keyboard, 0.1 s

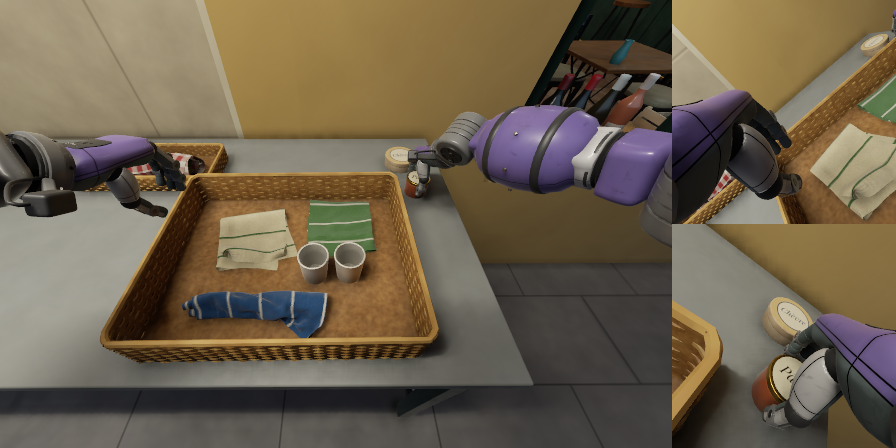R 209 434 523, 0 100 4, 0 -4 100, 51, tips 15 14 124, 21 80 125, 4 80 125, -12 74 122. L -261 271 295, 5 97 24, -21 24 -95, 34, tips 15 -23 124, 21 -71 126, 4 -71 126, -12 -72 122. Base. Head 0 49. Camera 464, 0 75 66, 100 0 0

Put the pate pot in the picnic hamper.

R> r4 x15
